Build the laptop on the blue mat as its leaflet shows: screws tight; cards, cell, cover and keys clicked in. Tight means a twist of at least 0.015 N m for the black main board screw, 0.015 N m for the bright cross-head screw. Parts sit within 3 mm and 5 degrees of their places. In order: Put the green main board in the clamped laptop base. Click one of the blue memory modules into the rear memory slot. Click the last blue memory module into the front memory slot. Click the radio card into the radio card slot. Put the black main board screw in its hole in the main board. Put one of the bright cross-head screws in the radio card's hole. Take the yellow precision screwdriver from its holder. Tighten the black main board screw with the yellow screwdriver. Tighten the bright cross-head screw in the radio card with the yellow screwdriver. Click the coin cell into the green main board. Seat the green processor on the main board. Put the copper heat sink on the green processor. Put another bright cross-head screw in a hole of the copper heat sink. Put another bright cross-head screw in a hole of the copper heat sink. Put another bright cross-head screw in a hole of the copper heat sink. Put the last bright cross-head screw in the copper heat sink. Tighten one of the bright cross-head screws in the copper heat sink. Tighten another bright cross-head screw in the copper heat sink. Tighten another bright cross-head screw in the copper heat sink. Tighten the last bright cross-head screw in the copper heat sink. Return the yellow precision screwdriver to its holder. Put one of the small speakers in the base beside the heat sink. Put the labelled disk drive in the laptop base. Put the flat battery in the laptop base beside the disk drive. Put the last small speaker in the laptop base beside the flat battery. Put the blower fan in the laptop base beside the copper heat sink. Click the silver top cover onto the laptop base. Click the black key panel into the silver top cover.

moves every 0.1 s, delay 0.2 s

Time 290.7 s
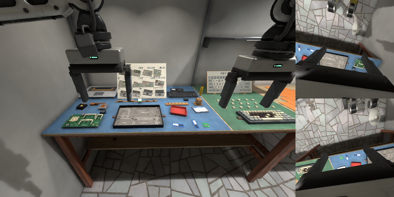C530 R568542315500600500400500498110e610489257 L472539317500600500400500497110e409497284 E499531

hold
L495503497
L486507492
L475512486
L467516481
L463518478
L462518477e465517473
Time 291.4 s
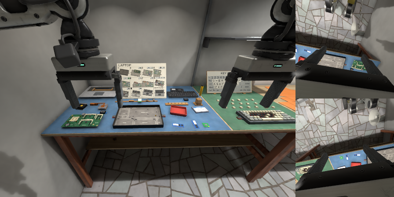C530 R568543315500600500400500498110e610489256 L466542314500600500400500497110e403499281 E499531

L461519478e466518469
L461519478
L461519477
L462519478
L466517480
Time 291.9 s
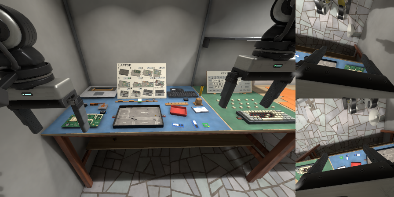C530 R568542315500600500400500498110e610489257 L444553300500600500400500497110e384510266 E499531

L471514483
L478510487
L485507491
L491504495
L496502498
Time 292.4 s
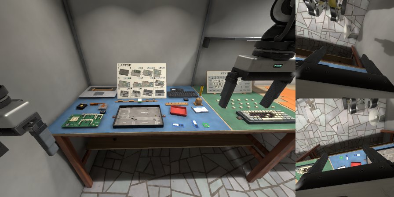C530 R568542315500600500400500498110e610489257 L429560291500600500400500497110e373523248 E499531

hold
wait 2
R501500500
R503499499500501500500
R507499498501502500500
R510498496501503500500e504500491
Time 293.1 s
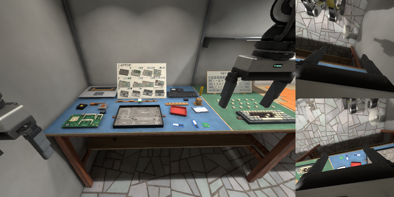C530 R568542315500600500400500498110e610489256 L426561290500600500400500497110e372525246 E499531

R513498495501505499500e504500488
R516498494501506499500e505502487
R518498492501506500500e507504485
R520498491501506501500e508504483
R521499489501507501500e509506481
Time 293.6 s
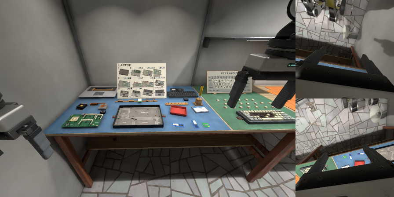C530 R573541313501600502400501504110e612490251 L426561290500600500400500497110e372525246 E499531

R521501488501508501500e510509481
R521502487501508501500e510511480
R520504486500508502500e510512480
R519506485500508503500e511515480
R517508485500507503500e511518481
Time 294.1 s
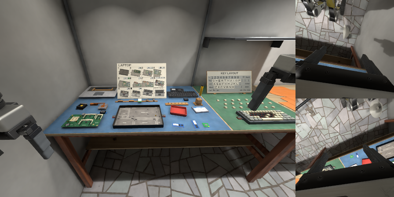C530 R584541308499600504401499517110e618494241 L426561290500600500400500497110e372525246 E499531

R514510485500506504500e511521483
R510511485499505505500e510522485
R507513487499504505500e510524488
R503515489499503505500e509525491
R499515490499502505500e508525494
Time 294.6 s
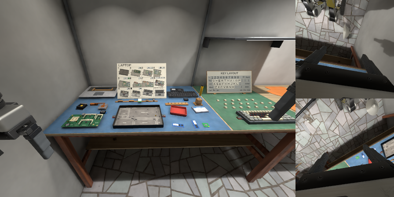C530 R593546299492600505405491531110e624505231 L426561290500600500400500497110e372525246 E499531

R496515491498501505500e508527498
R493515493498499504500e507526502
R490515496499497503500e506525505
R487513498499496503500e505524509
R485511498499495503500e504523513
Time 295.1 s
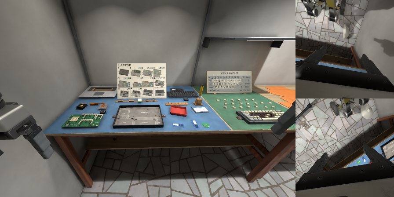C530 R593553294483598503407483534110e628519228 L426561290500600500400500497110e372525246 E499531

R484510499499494501500e503520515
R484508501499493500500e502514517
R483507501499493499500e501512518
R484505501500493498500e500511519
R485504501501493497500e499509518
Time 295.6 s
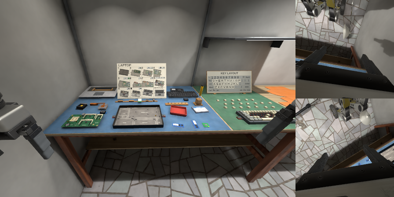C530 R584560293479598499405480524110e630530235 L426561290500600500400500497110e372525246 E499531

R486502501501493497500e498506519
R487501501501493496500
R489501501501493495500
R491500501501494495500
R493499501501495495500
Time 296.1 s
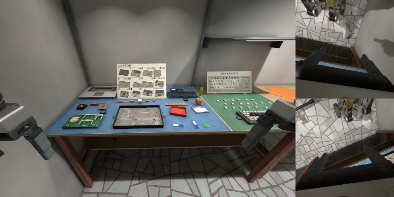C530 R577563294484599498402484512110e629536245 L426562290500600500400500497110e372525246 E499531

R494499501501495495500
R495499500501496495500e500474500 Le501500500
R496499500501497496500e501470495
R497499500501498496500e502476495
R498499500501498497500
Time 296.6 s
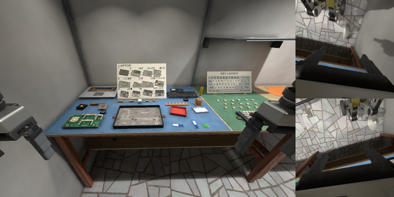C530 R572563294495600498400495501110e627537255 L426562290500600500400500497110e372525246 E499531

R498498500501498497500
hold
hold
hold
R500503500e500502499 L500503500e500500499
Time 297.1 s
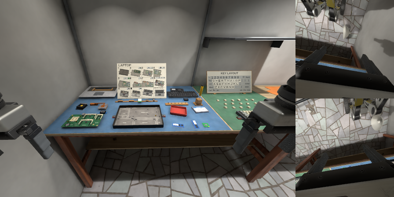C530 R571561294500600500400500497110e627530255 L426561290500600500400500497110e372525246 E499531

R500510500e500509499 L500510500e500507499
R500518500e500516499 L500517500e500516499
R500521500e500521499 L500521500e500521500
R500519500e500521500 L500520500e500521501
R500513500e500515501 L500514500e500515501
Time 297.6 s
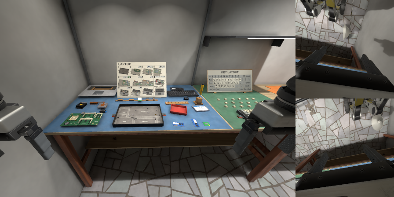C530 R571562294500600500400500498110e627530255 L426562290500600500400500497110e372524246 E499531

R500506500
hold
hold
hold
hold
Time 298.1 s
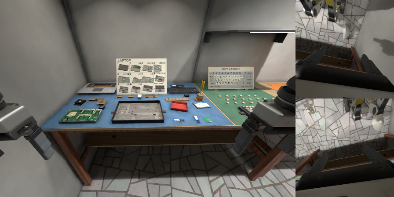C530 R571562294500600500400500498110e627530255 L426562290500600500400500497110e372525246 E499531

E502509
E504524
E506536
E506532
hold
hold
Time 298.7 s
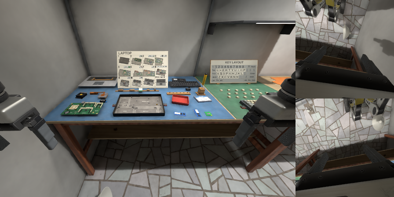C535 R572561294500600500400500499110e627529254 L427561292500600500400500498110e373523248 E499535

hold
hold
hold
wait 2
B500500495
B500500484
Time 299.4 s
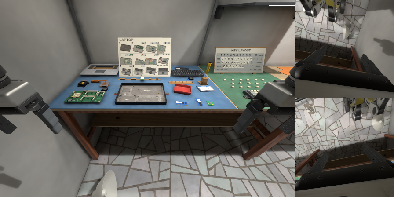C538 R573559293500600500400500500110e628527253 L428559293500600500400500500110e373522250 E500539

B500500469
R501500500 L501500500 B500500456
B500500444
B500500436
R501500499 B500500430
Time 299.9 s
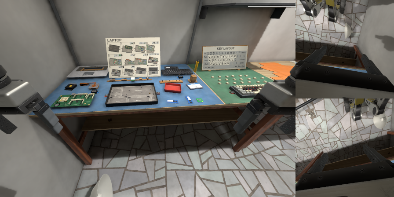C538 R573559293500600500400500500110e627527255 L428559293500600500400500500110e372522248 E500539

B500500428
L501500500500501500500 B500500428
B500500432
L500500500500500500500 B500500439
B500500449
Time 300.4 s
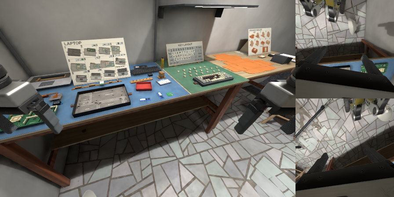C538 R573559293500600500400500500110e628527252 L428559293500600500400500500110e373522251 E500539

L499500500 B500500461
R499500501 B500500475
B501500489
R499500501 L499500499 B507500502
B520500513
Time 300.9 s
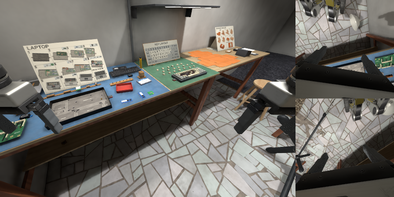C538 R573559293500600500400500500110e628527253 L428559294500600500400500500110e373522250 E500539

B535501521
B548501527
B555501532
B557502534
B554502532
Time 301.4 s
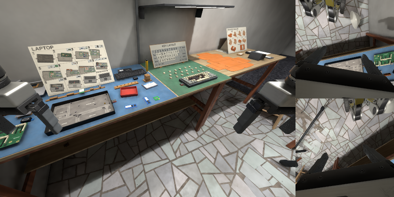C538 R573559294500600500400500500110e628527253 L428559293500600500400500500110e373522251 E500539

R499500500 B547501527
B536501520
B521500512
R500499498 B508500507
B510500513
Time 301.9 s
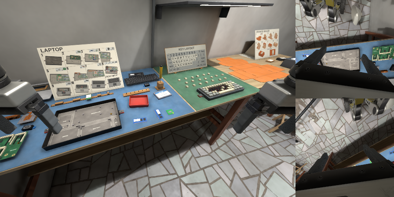C539 R573559293500600500400500500110e628527251 L428559293500600500400500500110e373522249 E500539

B524501527
R499501503 B540502543
B551502554
R499500501 L499500500500499500500 B557503561
B559503564
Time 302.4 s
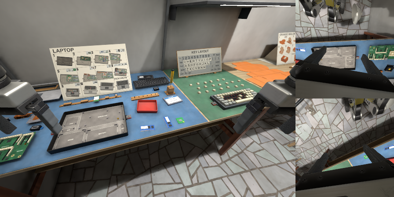C538 R573559294500600500400500500110e628527247 L428559293500600500400500500110e373522250 E500539

L499501500 B556503561
B549502553
B538502542
B525501527
L500499499 B510500511
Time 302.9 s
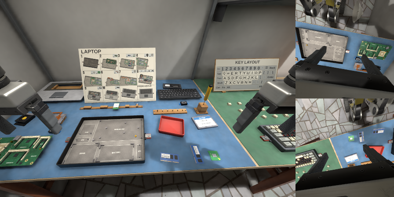C539 R573559294500600500400500500110e628527248 L428559293500600500400500499110e373522250 E500539

R502500498 L501499500
L501499499500501500500
L500500500
hold
hold
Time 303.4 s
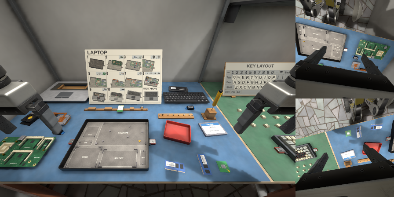C538 R573559294500600500400500500110e628527253 L428559293500600500400500500110e373522251 E500539

hold
E508500
E532500
E563500
E589500
E596500
E582500
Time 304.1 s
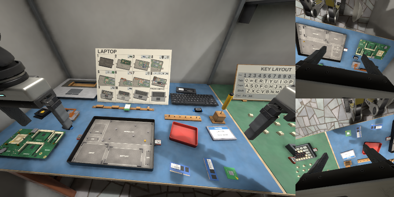C538 R577559288500600500400500507110e629527244 L432559298500600500400500507110e374522259 E504539

E552500
hold
hold
hold
hold
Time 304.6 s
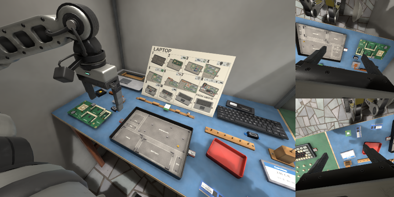C538 R594559251500600500412500548110e623527189 L466559320500600500412500548110e397522309 E528539

hold
hold
L493505505500492500460
L486510511500484500460
L479515516500476500460
L475518519500470500460
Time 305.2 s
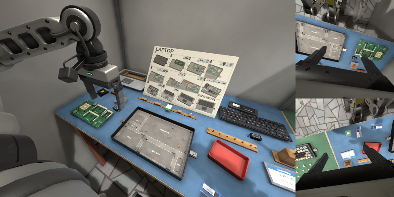C538 R594559251500600500413500549110e622527188 L465561322500600500409500541095e397523309 E529539

L472520521500468500460
L471520521500468500500
L472520521500467500500
L472520521501467500500
L472520521501468501500
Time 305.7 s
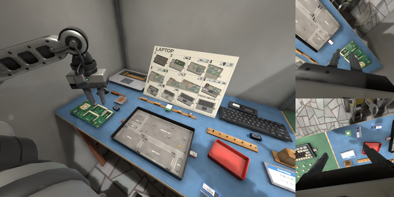C538 R594559251500600500413500549110e622527188 L452570331500600499400500492030e390531300 E529539

L472520521500468501500
L472520521500468500500
L472519521501468500500e498507492
L476518518501471500500
L481516515500477500500
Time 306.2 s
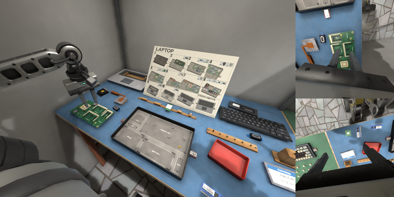C538 R594559251500600500413500549110e622527188 L437581343500600499423500436030e386535293 E529539

L487515509500486500500
L494513505501493500500
L498508502
hold
hold
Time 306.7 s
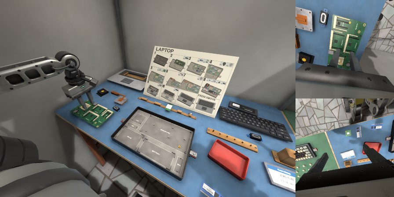C538 R594559251500600500413500549110e622527188 L428590350501600500452500412030e385537291 E529539

hold
L500508500
L500516499
L500521499
L500521499
L499517500
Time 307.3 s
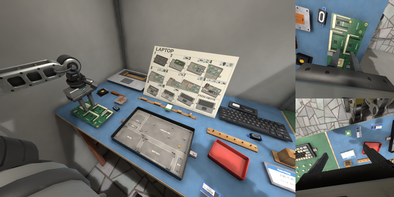C538 R594559251500600500413500549110e622527188 L428594350500600500452500412030e385536291 E529539

L499512500
L500506500
hold
hold
L501500500500500500470
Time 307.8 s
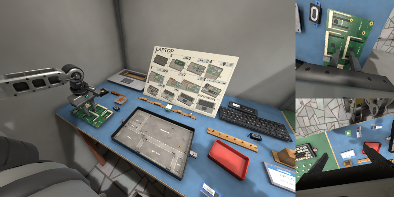C538 R594559251500600500413500549110e622527188 L428602350500600500452500412030e385536292 E529539

hold
hold
hold
L502494499
L505483498
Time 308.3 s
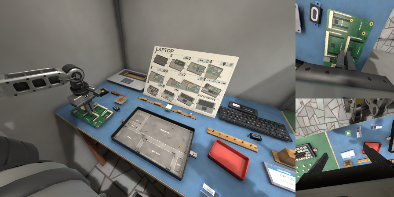C538 R594559251500600500413500549110e622527188 L428601350500600500452500412006e385536292 E529539

L518480495
L537487490
L550495486
L554498484
L554499483
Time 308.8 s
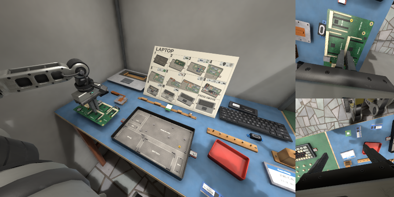C538 R594559251500600500413500549110e622527188 L439595346500600500452500412006e387535294 E529539

Re499500500 L553499484e526486534
L553499484e532483535
L553498484500500500500
L553499484
L553499484
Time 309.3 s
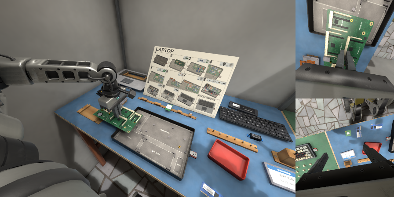C538 R594559251500600500413500549110e622527188 L468595337500600500452500412006e399528312 E529539

L553499484
L553499484
L553499485e553492520
L553499484e555493516
L550498485e551496511
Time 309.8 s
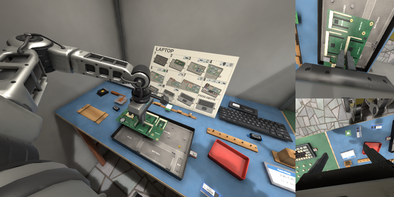C538 R594559251500600500413500549110e622528188 L497595329499600500452500412006e425522328 E529539

L544499487e546498506
L533503491e533501503
L519507495e521502501
L507508498
L501504500
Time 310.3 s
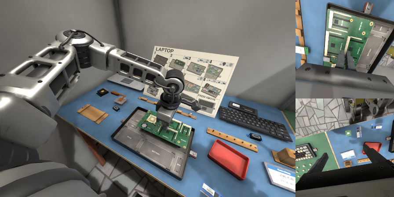C538 R594559251500600500413500549110e622528188 L520596322500600500452500412006e451521334 E529539

hold
hold
L500500500
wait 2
L500506500
L500512499
L500513500
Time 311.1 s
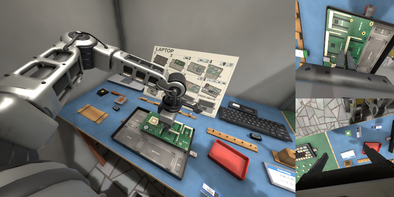C538 R594559251500600500413500549110e622528188 L521598322500600500452500412006e453522334 E529539

L500509500
L500505500
hold
hold
L500501500500500500516
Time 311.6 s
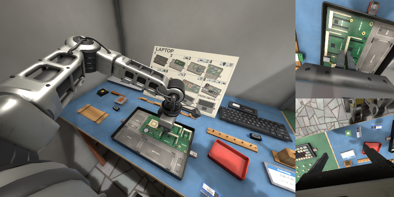C538 R594559251500600500413500549110e622528188 L521603322500600500452500412006e454524334 E529539

hold
hold
hold
L500495500
L500485500
L500479500
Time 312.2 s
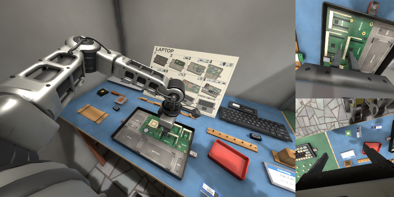C538 R594559251500600500413500549110e622528188 L521603322500600500452500412022e454524334 E529539

L500481500
L500487500
hold
L500499500
hold
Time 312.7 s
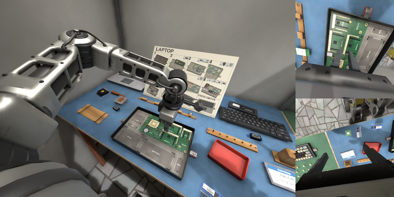C538 R594559251500600500413500549110e622528188 L521595322500600500452500412022e453521334 E529539

hold
E492500
E469500
E437500
E404500
E382500
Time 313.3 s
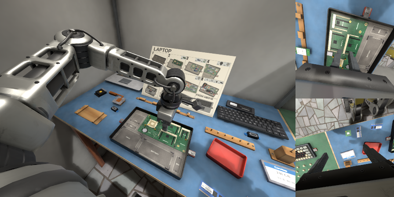C538 R594559252500600500412500547110e623528190 L520594322500600500453500412022e451520333 E528539

E375500
E386500
E412500
E447500
hold
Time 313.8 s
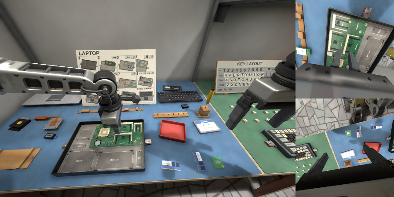C538 R570559297500600500400500495110e626528259 L470594319500600500506500400022e405520293 E497539

hold
hold
hold
hold
hold
L508500498500507500540
